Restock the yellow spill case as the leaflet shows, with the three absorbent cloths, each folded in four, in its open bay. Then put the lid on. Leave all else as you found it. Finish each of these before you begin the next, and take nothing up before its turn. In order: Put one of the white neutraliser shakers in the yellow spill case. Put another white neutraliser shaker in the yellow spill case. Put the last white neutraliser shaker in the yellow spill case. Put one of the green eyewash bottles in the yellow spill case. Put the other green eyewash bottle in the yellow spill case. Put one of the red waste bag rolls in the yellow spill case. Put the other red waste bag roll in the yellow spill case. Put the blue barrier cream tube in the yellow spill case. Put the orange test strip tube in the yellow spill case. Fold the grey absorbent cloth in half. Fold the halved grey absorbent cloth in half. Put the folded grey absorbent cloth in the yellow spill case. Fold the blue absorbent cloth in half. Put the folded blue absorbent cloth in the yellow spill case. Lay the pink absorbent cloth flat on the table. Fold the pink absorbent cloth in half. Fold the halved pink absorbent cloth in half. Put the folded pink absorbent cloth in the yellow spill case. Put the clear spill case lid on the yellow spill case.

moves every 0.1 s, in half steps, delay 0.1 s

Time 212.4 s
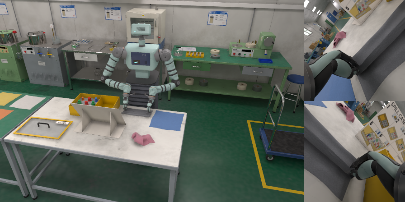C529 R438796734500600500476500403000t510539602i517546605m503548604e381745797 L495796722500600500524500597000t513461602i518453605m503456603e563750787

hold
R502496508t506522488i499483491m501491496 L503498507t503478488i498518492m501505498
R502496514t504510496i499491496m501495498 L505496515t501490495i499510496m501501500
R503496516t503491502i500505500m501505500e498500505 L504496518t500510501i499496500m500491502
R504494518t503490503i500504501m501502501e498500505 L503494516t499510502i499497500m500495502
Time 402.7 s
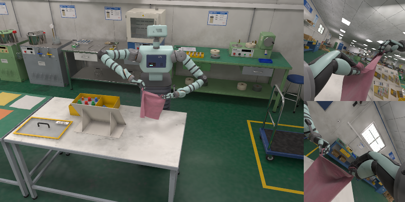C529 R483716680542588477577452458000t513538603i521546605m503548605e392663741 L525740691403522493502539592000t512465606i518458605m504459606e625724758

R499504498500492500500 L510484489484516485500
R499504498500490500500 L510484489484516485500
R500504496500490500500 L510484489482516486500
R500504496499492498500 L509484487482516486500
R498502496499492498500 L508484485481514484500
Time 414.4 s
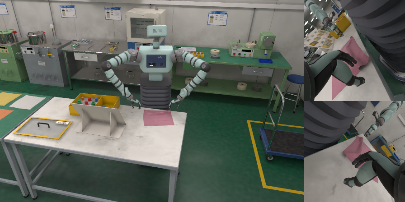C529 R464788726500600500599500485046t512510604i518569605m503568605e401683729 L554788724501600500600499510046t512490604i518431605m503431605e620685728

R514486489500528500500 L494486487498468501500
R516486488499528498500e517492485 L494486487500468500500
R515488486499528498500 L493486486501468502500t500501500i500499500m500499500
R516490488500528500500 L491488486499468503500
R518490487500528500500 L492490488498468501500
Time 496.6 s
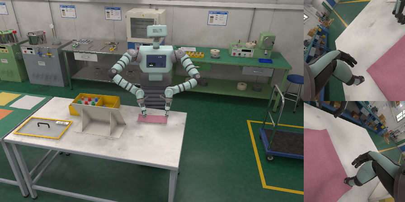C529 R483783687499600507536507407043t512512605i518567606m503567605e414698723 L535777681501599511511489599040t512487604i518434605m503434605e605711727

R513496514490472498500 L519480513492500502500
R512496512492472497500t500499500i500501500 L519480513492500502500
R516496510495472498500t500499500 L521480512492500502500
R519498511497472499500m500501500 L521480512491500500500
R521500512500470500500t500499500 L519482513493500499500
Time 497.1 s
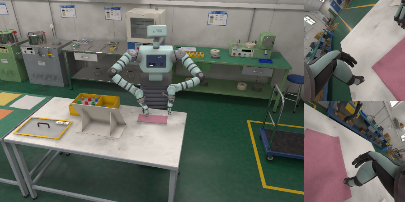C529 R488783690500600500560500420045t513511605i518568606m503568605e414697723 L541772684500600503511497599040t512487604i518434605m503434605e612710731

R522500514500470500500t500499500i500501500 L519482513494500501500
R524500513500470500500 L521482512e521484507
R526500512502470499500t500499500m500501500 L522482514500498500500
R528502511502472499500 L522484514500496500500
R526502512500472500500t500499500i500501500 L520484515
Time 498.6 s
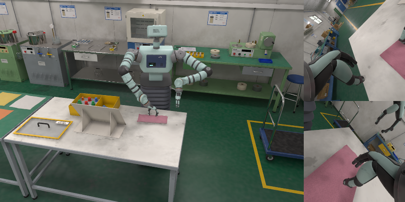C529 R503791696500600500599500488049t513509605i518570606m503570605e440688711 L559761695500600500504500600040t512487604i518434605m503434605e629700742

R499532503 L511492513
R499524503500500500500 L507494510500498500500
R499512503 L503494505
hold
hold
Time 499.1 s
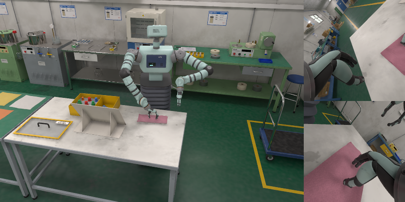C529 R504797696500600500599500489049t513508605i518570606m503570605e442693712 L561760697500600500504500600040t512487604i518434605m503434605e631699744

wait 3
R497496504
hold
hold
R498498501
hold
hold
R499506503
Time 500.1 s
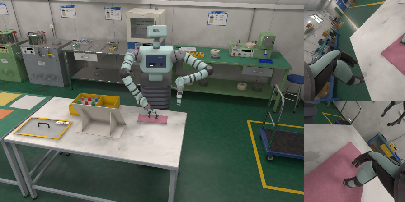C529 R503797696500600500599500489049t513508605i518570606m503570605e441693712 L561760697500600500504500600040t512487604i518434605m503434605e631699744

R499514503
R499518503
R498518501
R498510501
hold
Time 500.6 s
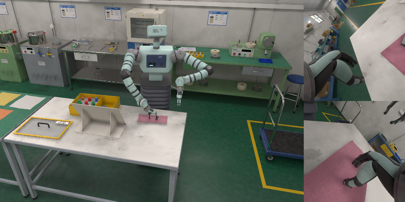C529 R504800696500600500599500489049t513508605i518570606m503570605e442696712 L561760697500600500504500600040t512487604i518434605m503434605e630699744

R496506502
R496504502m501501501
Ri499501500
Rm501502501
hold
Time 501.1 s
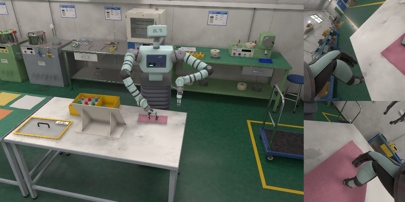C529 R503800696500600500599500489049t513508605i518570605m504570605e442696712 L561760697500600500504500600040t512487604i518434605m503434605e630699744

R497502504
Rt500499500
hold
Rm500502500
Ri500500499
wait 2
Rt500504499i500497500m500499500
R498504501t501513499i500491500m500496500
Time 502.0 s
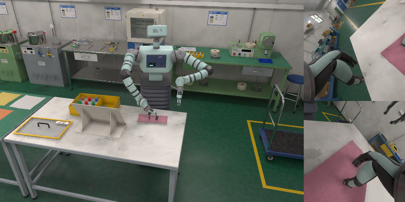C529 R503800696500600500599500489050t513508604i517570605m504571605e442696712 L561760697500600500504500600040t512487604i518434605m503434605e630699744

Rt501522497i500486499m500493499
Ri500487499m500492500
Rt501513498m500493500
Rt500503500m500495500
R497502504t500498500i500498500
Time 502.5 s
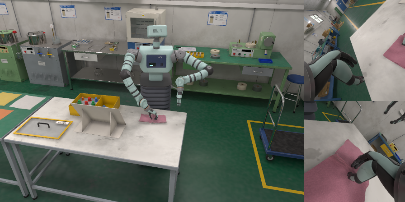C529 R504800696500600500599500489017t514529602i517557604m504561604e442696712 L561760697500600500504500600040t512487604i518434605m503434605e630699744

Rt499492502i500503501m500501501
Rt499487502i500508501m500504501
Rt499487502i501509501m500505501
Rt500487501i501509501m499505501
Rt500489501i501507501m499504501
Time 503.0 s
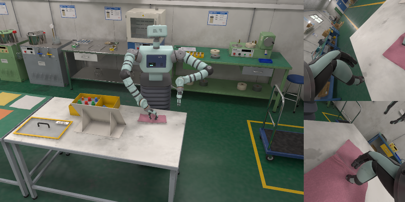C529 R503800696500600500599500489033t513518604i518563605m504564604e442696712 L561760697500600500504500600040t512487604i518434605m503434605e630699744

Rt500491501i500506501m499504501
Rt500493500
Rt500504500i500500501m500500501
Rt501514498i500493499m500496499
Rt502527494i500485497m501492498
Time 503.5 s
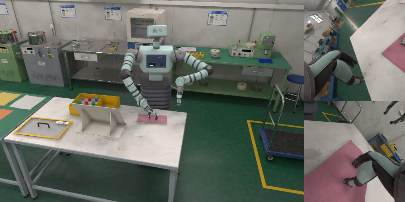C529 R503800696500600500599500489039t513514604i518565606m503565605e442696712 L561760697500600500504500600040t512487604i518434605m503434605e630699744

Rt503535488i499478494m501488497
Ri499481495m500489498
Rt501512497i500490498m500494500
R497500504t500500502i500497501m500497501
R497502504t500498503i500498501
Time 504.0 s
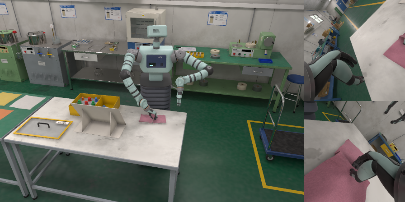C529 R503800696500600500599500489002t514538600i517551603m504553603e442697713 L561760697500600500504500600040t512487604i518434605m503434605e630699744

R499504503t499496502i500499500
Rt499496502i500500501m500500501
Rt500495502i500501501
R496504502t500492502i500505501m500503501
Rt500487502i500509501m500506501
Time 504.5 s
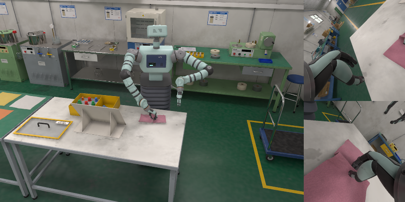C529 R504800696500600500599500489007t513532602i517550604m504553604e442697713 L561760697500600500504500600040t512487604i518434605m503434605e630699744

Rt499487502i501510501m500507501
Rt499487502i501510502m500507502
R497504504t499488502i501509502m499506502
Rt500489502m499505502
Rt500491501i500507501
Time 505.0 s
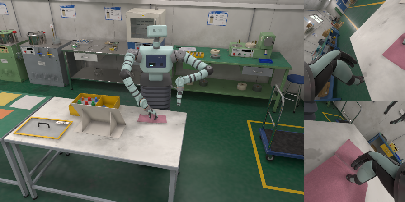C529 R503800696500600500599500489028t512519604i518559605m503560605e442696712 L561760697500600500504500600040t512487604i518434605m503434605e630699744

Rt500496501i500503501m500501501
R498506501t501506499i500498500m500499500
R498504501t501515497i500492498m500496499
Rt502523494i500487497m500494498
Rt503530489i499482494m500491497
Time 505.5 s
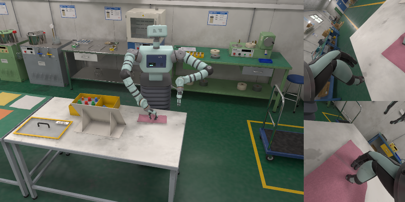C529 R503800696500600500599500489015t513528603i518554604m503557604e442696712 L561760697500600500504500600040t512487604i518434605m503434605e630699744

R497502504t503525488i499484494m500491497
R497502504t502514494i499489496m500494499
Rt501506498i500494499m500497500
R497504504t501502500i500497500m500499501
Rt500500501i501498500
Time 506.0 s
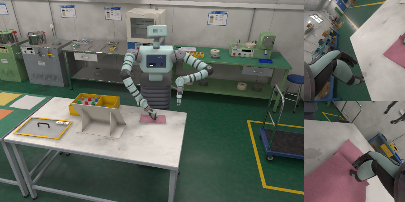C529 R503800696500600500599500489003t513535601i517550603m503552604e442697713 L561760697500600500504500600040t512487604i518434605m503434605e631699744

Rt500500501
Rt500496502i501501501m500501501
R497504504t499491503i500503502m500501502
Rt499489503i500504502
Rt499495501m500502501
R496504502t501506498i500498499m500499499
Rt502515495i500492497m500496498
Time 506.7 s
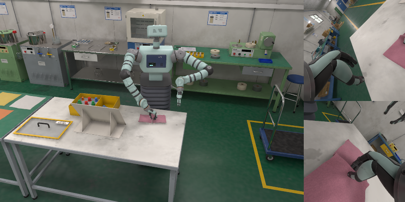C529 R503800696500600500599500489009t513530604i517550605m503553605e442696712 L561760697500600500504500600040t512487604i518434605m503434605e630699744

Rt502517493i500490496m500495498
Rt503523489i499485494m501493498
R497504504t504528483i499481491m501490496
Rt504529482i499481490
Rt505530482i500480490m500490496
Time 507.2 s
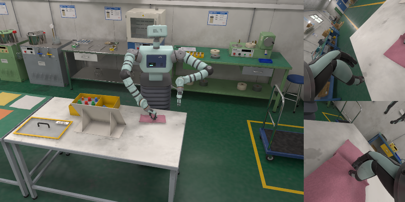C529 R503800696500600500599500489002t513535602i516548604m504550604e442697713 L561760697500600500504500600040t512487604i518434605m503434605e630699744

hold
Rt505530481m500489495
Rt505531481i500478489
hold
hold
Rm501489495
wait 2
R499496503
R499492503
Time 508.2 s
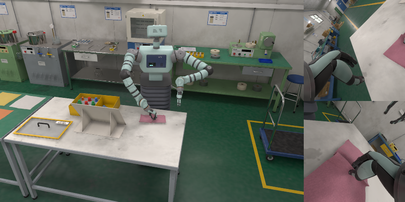C529 R503800696500600500599500489001t513535603i517549604m503550604e442696712 L561760697500600500504500600040t512487604i518434605m503434605e630699744

R498482501m501489495
R498472501
R499464503
R499462503t505532480i499477488m501489495
R499460503
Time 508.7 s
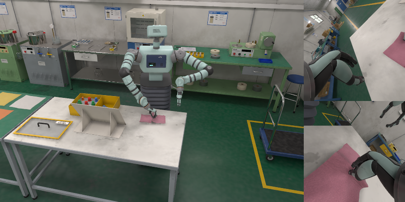C529 R503793696500600500599500489001t513535603i517549604m503549604e441690711 L561760697500600500504500600040t512487604i518434605m503434605e631698744

R499460503
R499460503m502488495
R498460501
R498460501
R499460503m500488494
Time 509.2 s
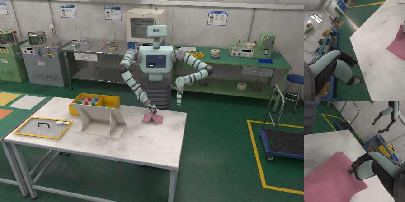C529 R503782696500600500599500489001t514535603i517548604m505549605e439680710 L561760697500600500504500600040t512487604i518434605m503434605e631699744

R499460503
R499460503
R499462503
R499462503
R498460501
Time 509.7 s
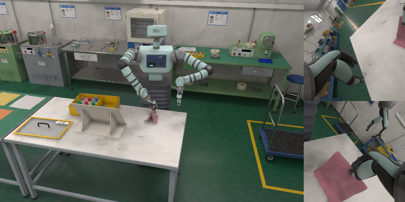C529 R503772696500600500599500489001t514535603i517548604m504549605e439670711 L561760697500600500504500600040t512487604i518434605m503434605e631699744

R498460501
R499460503
R499460503
R499464503
R499470503
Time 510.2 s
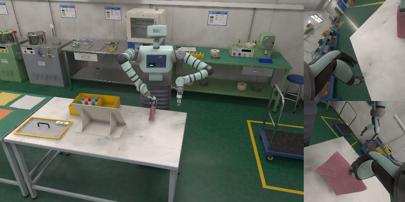C529 R503762696500600500599500489001t514535603i517548604m504549605e439660712 L561760697500600500504500600040t512487604i518434605m503434605e631699744

R499478503
R498484501
R498490501
hold
hold
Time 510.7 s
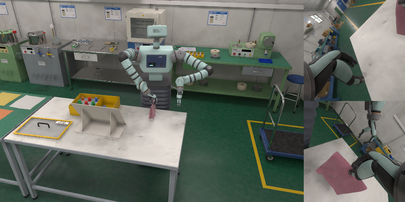C529 R503759696500600500599500489001t514535603i517548604m504549605e440656713 L561760697500600500504500600040t512487604i518434605m503434605e631699744

hold
hold
hold
hold
hold
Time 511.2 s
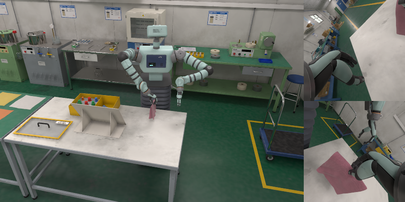C529 R503759696500600500599500489001t514535603i517548604m504549605e440656713 L561760697500600500504500600040t512487604i518434605m503434605e631699744

hold
hold
hold
hold
hold
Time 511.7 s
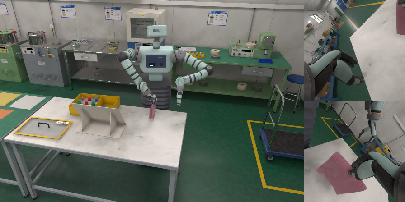C529 R503759696500600500599500489001t514535603i517548604m504549605e440656713 L561760697500600500504500600040t512487604i518434605m503434605e631699744

hold
hold
hold
hold
hold
hold
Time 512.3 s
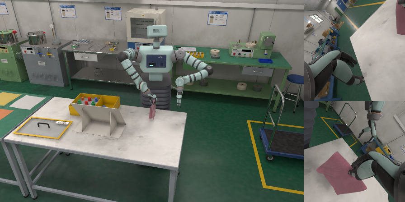C529 R503759696500600500599500489001t514535603i517548604m504549605e440656713 L561760697500600500504500600040t512487604i518434605m503434605e631699744

R491488504500502500500
R483478506500504500500
R476466509500508500500
R465458510500512500500
R457452512500514500500
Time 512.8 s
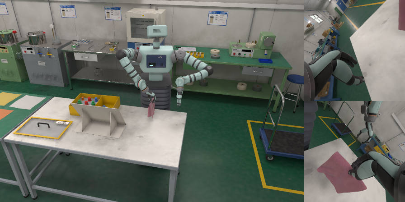C529 R498752697500600500598500483001t514535603i517548604m504549605e434650716 L561760697500600500504500600040t512487604i518434605m503434605e631699744

R452450512500514500500
R449456513500514500500
R447462514500516500500
R445470515500520500500
R445478515500522500500
